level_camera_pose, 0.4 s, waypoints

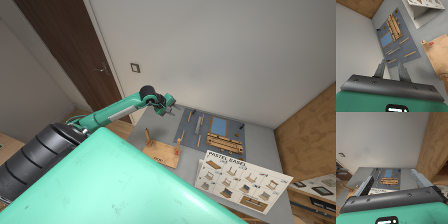R 510 256 59, 12 43 89, 99 -2 -12, 110. L 44 527 447, 63 75 20, -64 65 -40, 36. Base. Head 32 50. Camera 933, 0 77 64, 100 0 0
R628564265512543589599498488110 L511632362563575520436565460036 B500500500 E500500

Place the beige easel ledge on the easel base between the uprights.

R628564264512543589599498488110 L511631361563575520435565460036 B551460380
